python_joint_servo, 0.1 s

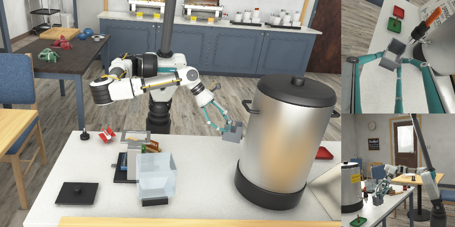R joints 107 19 -76 111 -107 63 -61, 527 236 119, 29 64 -71, 91 -41 0, 42, tips 0 -53 200, 10 10 203, -11 10 203. Torso joints 141. Base. Camera 1544 -216 700, -88 17 -45, 15 99 8
arm.servo_j([1.864, 0.331, -1.331, 1.936, -1.859, 1.100, -1.063])
arm.gripper.move(0.042)
arm.move_thumb(0.000, -0.053, 0.200)
arm.move_index(0.010, 0.010, 0.203)
arm.move_middle(-0.011, 0.010, 0.203)
torso.move(0.141)
base.move(0.000, 0.000, 0.000)

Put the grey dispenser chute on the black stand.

arm.servo_j([1.928, 0.343, -1.317, 2.043, -1.950, 1.235, -0.752])
arm.gripper.move(0.027)
arm.move_thumb(0.000, -0.034, 0.199)
arm.move_index(0.006, -0.002, 0.200)
arm.move_middle(-0.007, -0.002, 0.200)
